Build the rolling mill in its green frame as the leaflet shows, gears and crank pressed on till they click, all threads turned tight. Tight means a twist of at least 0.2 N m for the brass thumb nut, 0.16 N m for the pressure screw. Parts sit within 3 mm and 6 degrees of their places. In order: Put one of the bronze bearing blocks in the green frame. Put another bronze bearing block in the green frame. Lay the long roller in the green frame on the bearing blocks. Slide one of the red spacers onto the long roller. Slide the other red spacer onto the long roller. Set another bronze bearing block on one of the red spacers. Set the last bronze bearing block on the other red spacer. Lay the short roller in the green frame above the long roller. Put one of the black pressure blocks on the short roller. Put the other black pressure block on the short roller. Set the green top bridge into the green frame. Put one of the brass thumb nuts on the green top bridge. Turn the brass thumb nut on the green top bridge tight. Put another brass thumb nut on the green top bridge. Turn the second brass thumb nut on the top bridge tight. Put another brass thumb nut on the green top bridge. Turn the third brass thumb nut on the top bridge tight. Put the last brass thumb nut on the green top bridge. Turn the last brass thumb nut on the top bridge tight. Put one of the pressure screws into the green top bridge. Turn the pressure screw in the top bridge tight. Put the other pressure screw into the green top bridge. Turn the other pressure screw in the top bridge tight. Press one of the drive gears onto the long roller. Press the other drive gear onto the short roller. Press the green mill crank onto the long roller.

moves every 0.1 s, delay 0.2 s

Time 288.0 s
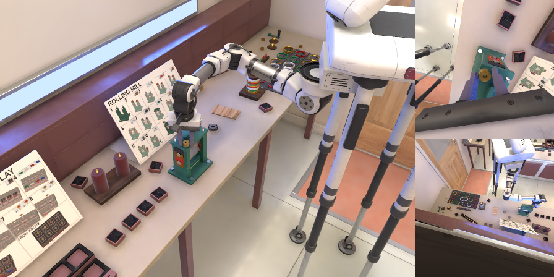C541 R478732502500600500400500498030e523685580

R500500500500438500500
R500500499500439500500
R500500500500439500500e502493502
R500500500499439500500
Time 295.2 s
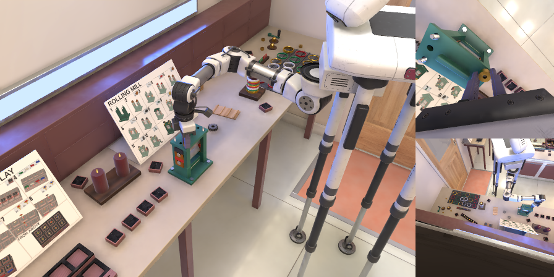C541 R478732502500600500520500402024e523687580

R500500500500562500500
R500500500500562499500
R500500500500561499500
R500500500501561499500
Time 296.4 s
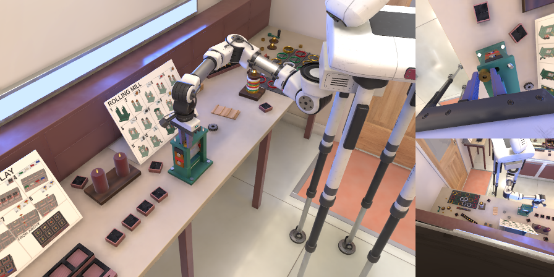C541 R478733502500600499433501575024e525674580

R501499500501562499500
R501499500501561500500e501496499
R500499500501561500500
R500499500500561500500e500500500
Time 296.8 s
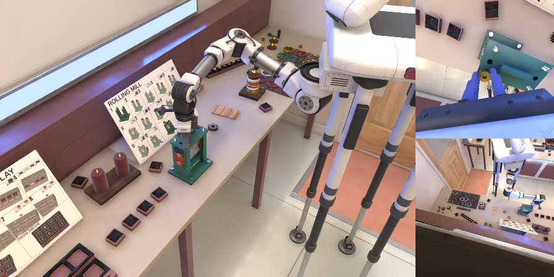C541 R478733502501600499515501599024e527667579

R500499500500562499500e499503501
R500499500500562499500
R500499500500557500510
R500499500501537500506
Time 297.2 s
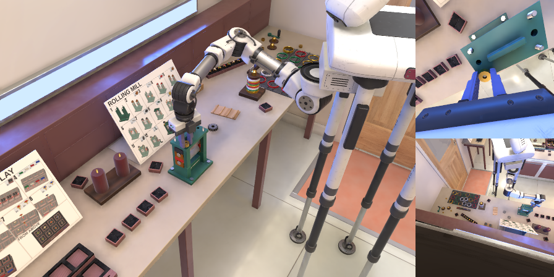C541 R478733502500600500585500553024e527668579

hold
R500499500500503500500
hold
hold
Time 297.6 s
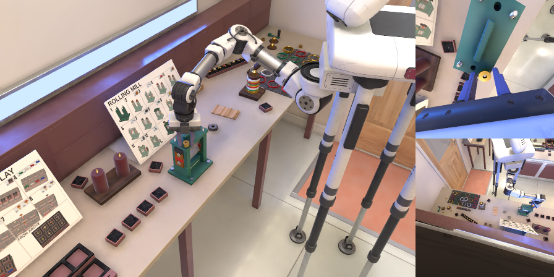C541 R478732502500600500600500501034e527664577

hold
hold
R500501500500475500500
R500501500500451500500e496517504
R500500500500440500500
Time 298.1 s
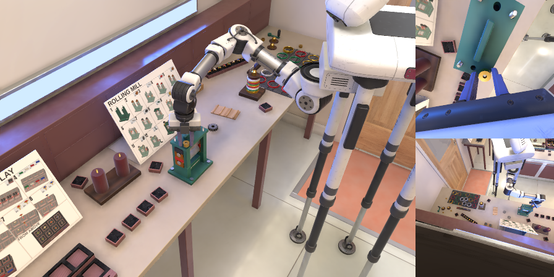C541 R478732502500600500600500500030e528664578

R500500500500439500500
R500500500500439500500
R500500500500439500500
R500500500499439500500
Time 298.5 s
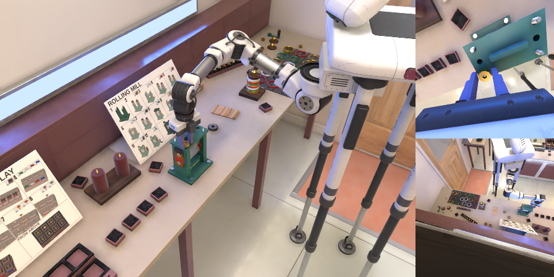C541 R478732502501600500564500577030e526670579

R500500500499438500500
R500501500500438500500e496516501
R500500500500439501500
R500500500499439501500
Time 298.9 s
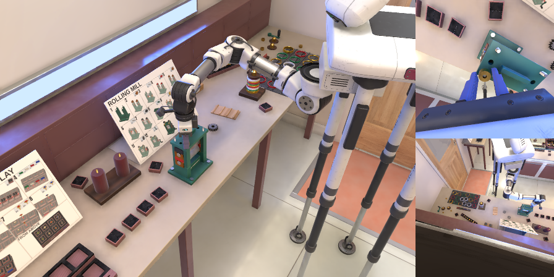C541 R478732502501600499483501598030e525676580

R500500500499439500500
R500500500500438500500
R500500500500438500500
R500501500500439500500
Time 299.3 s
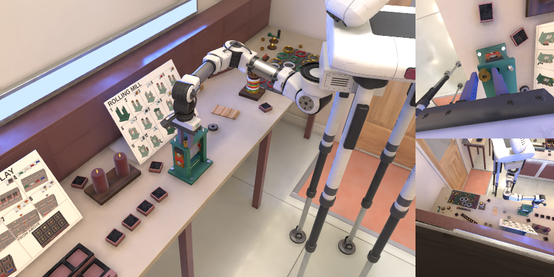C541 R478732502501600499414501550030e524681580

R500500500500439501500
R500500500499439501500e499512501
R500500500499439500500
R500501500500439500500
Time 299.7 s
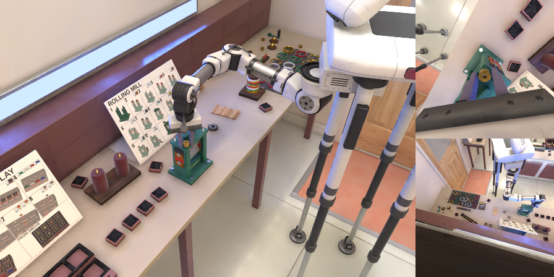C541 R478732502500600500406500466030e523685580

R500500500500438500500
R500500500500438500500
R500500500500439500500e501492500
R500500500500439501500
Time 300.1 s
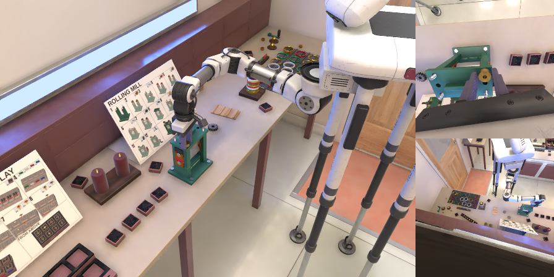C541 R478733502501600499456500410030e523689580

R500499500500443501487
R500500500500463500500
R500501500500485500500
hold
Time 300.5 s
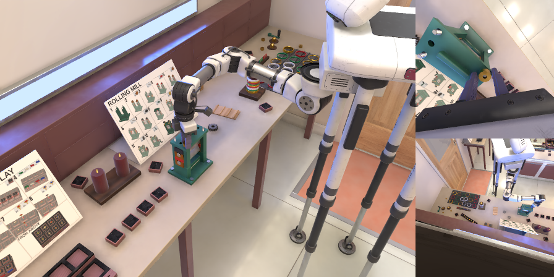C541 R478732502500600500545500411030e523688580

hold
hold
R500500500500504499500
R500500500500523499490
R500500500500544500500
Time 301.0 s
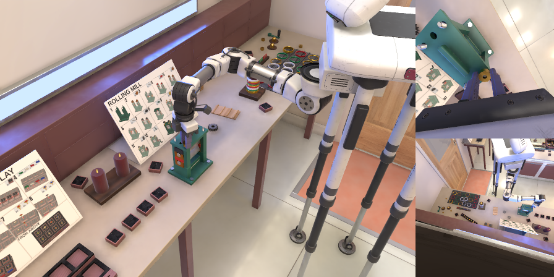C541 R478733502500600500550500414024e523688580

R500500500500555500500
R500500500500557500500
R500500500500558500500
R500500500500558500500
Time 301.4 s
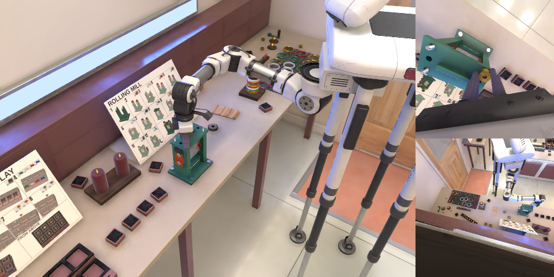C541 R478733502500600500502499400024e523686580

R500500500500558499500
R500500500500558499500
R500500500501558499500
R500500500501558500500
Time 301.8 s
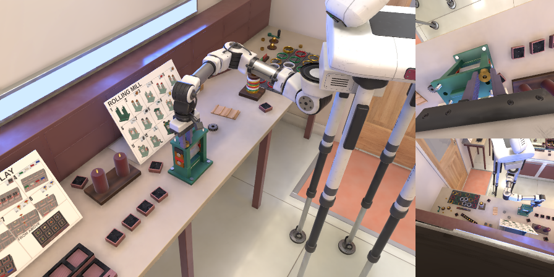C541 R478733502500600499428500431024e524682580

R500500500501558500500
R500500500500558500500
R500499500500558500500
R500499500500557499500
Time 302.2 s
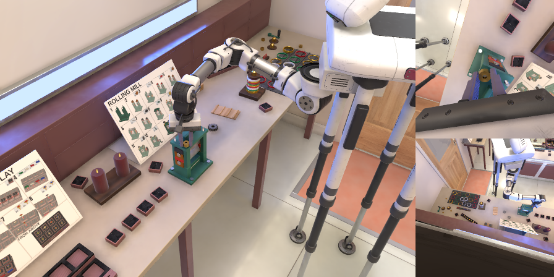C541 R478733502500600500400500506024e525678580

R500499500500557499500
R500499500500558500500
R500499500500558500500
R500499500501558500500
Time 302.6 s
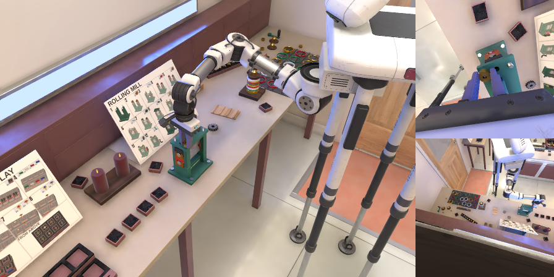C541 R478733502501600499429501570024e526672579

R500499500501558499500e501491497
R500499500500558499500e499502500
R500499500500558500500
R500499500501554500500e500498499
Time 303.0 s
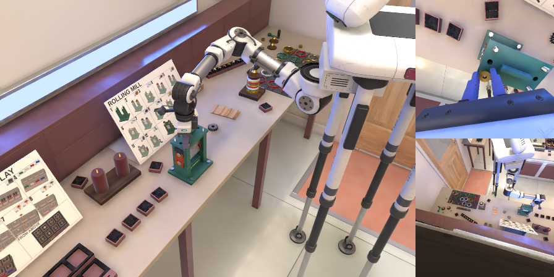C541 R478733502500600500513500599024e527667578

R500499500500535500500
R500499500500515500500
hold
hold
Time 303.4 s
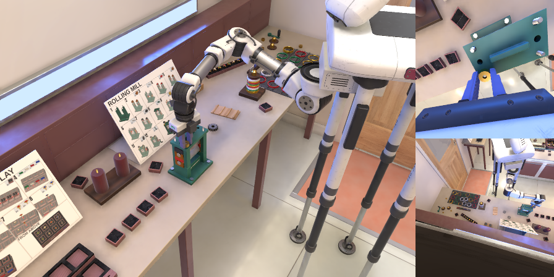C541 R478733502500600499574500568024e527667578

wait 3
R500498499
hold
hold
R500498499500508500500
R500498499500515500500
R500499500500513500500
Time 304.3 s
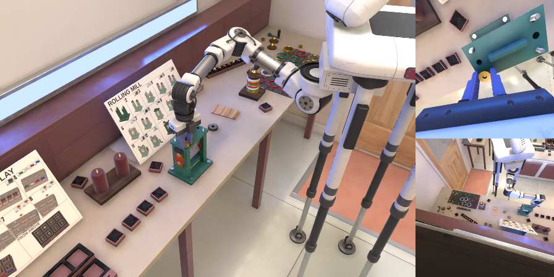C541 R478733502500600499575500566024e527667578

R500499500
hold
hold
R500499500500508500500e499502500
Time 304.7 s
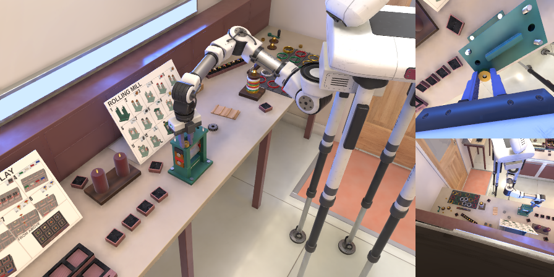C541 R478733502500600500584500555024e527666578

R500499500500513500500e498506501
R500499500500511500500
hold
hold
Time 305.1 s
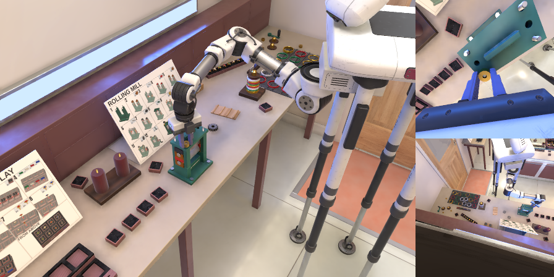C541 R478733502500600500588500547024e527667578

R500499500500512500500
R500499500500522500500
R500499500500518500500
R500499500500508500500
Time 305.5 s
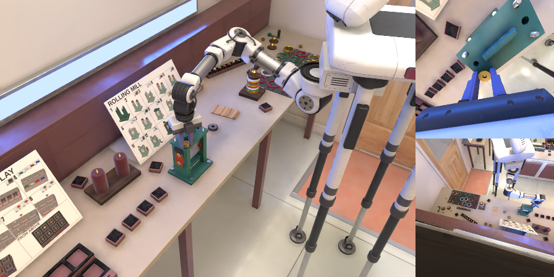C541 R478733502500600499591500542024e527667578

hold
hold
R500499500500501500510
R500499500500501500506
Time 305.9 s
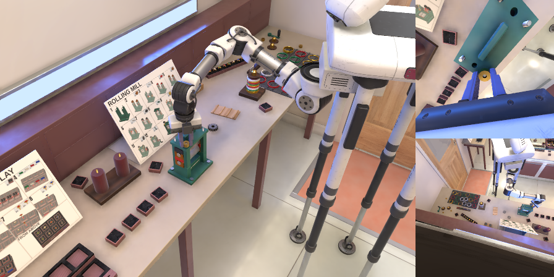C541 R478733502500600499597500524023e527665578

hold
hold
hold
hold
hold
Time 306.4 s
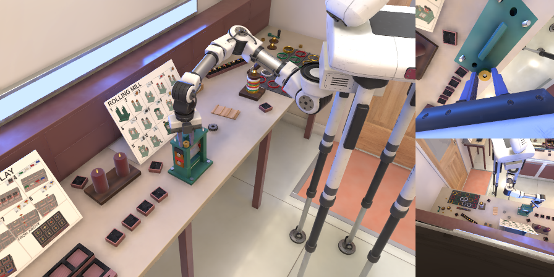C541 R478732502500600499597500523029e527665578

hold
hold
hold
R500501500
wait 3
R500491500e500500500
R500483500500499500500e499504501
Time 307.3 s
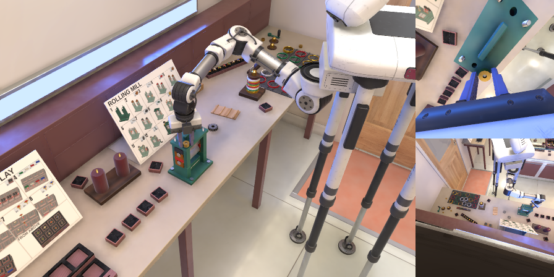C541 R478733502500600499597500523029e527665578

R500480500e498508502
R500484500e499505501
R500490500e500501500
hold
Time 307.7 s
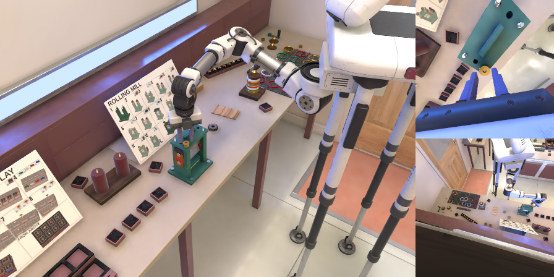C541 R478726502500600499597500524029e527667578

hold
hold
B500499499
B501495496
B501489491
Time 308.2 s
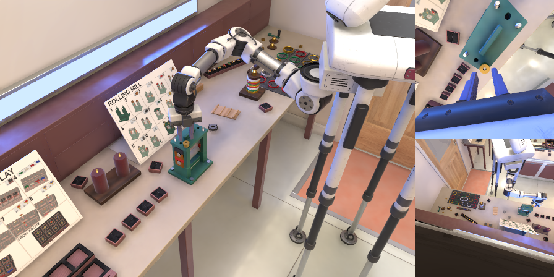C541 R478725502500600499597500524029e527667579

B502483485
B503477480
B504472476
B504467473
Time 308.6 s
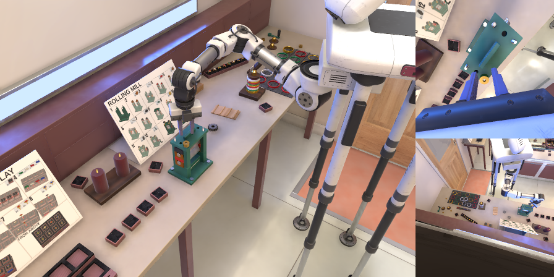C541 R478725512500600499598500521029e529667585

B504463469
B504460466
B504458464
B504457463
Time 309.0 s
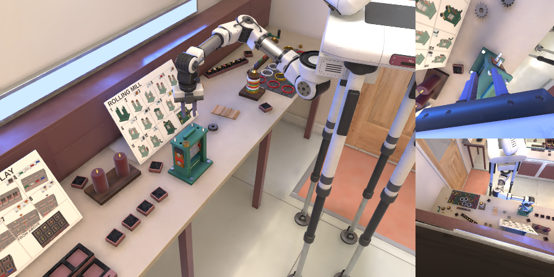C541 R480725541500600499599500513029e536667608

B505456463
B505455462
B505456463
B504458464
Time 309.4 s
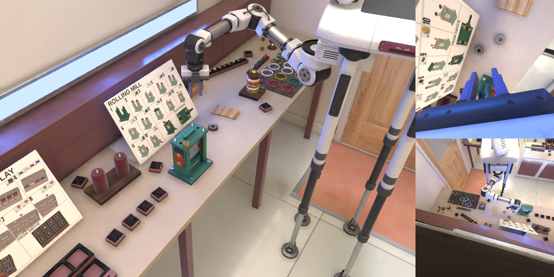C541 R487725577500600499600500502029e550667637

B504461466
B504464469
R500500500 B504468473
B503472476
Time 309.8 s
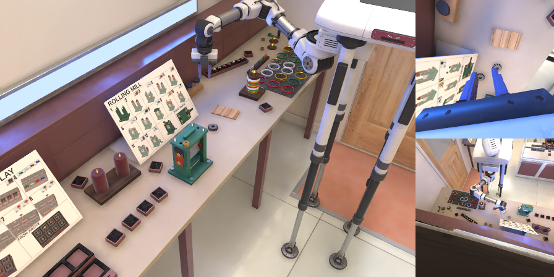C541 R496725610500600499600500492029e565667665

B503477480
B502483485
B501489491
B500494496
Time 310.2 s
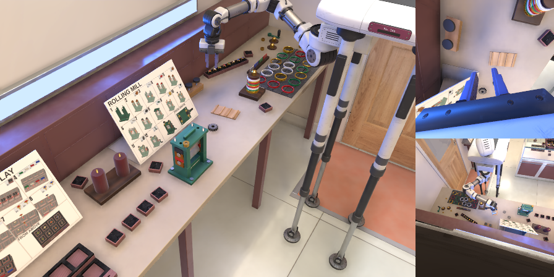C541 R504725630500600499599500486029e578667683

hold
hold
hold
hold
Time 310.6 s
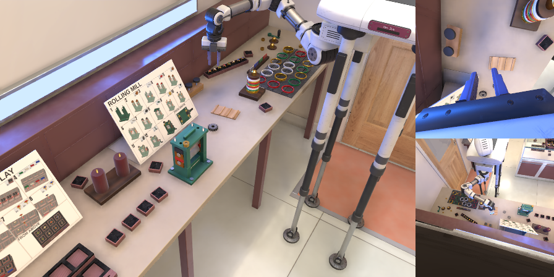C541 R506725635500600499599500484029e581667687

hold
R507503512500500500507
R514507525
R522512540
R528514549500499500500
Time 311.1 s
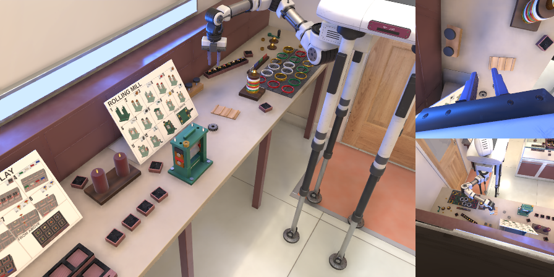C541 R506725635500600499599500484029e583667687

R532516555
R533517556
R533518557e550514516
R533517558e549516513
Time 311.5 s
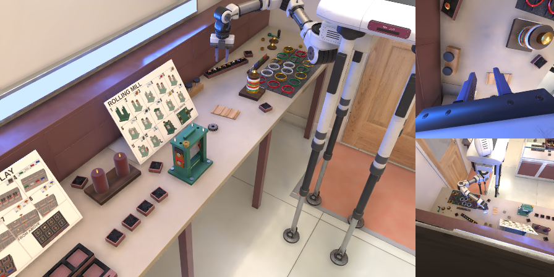C541 R518731655500600499599500485036e600670696

R533517558
R533517558500499500500
R533517558
R533517558
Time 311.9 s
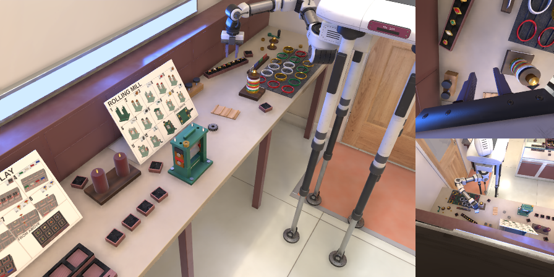C541 R530737676500600499599500485036e620676701

R532517558501499499500
R533518557
R533517557
R533517558e523516498
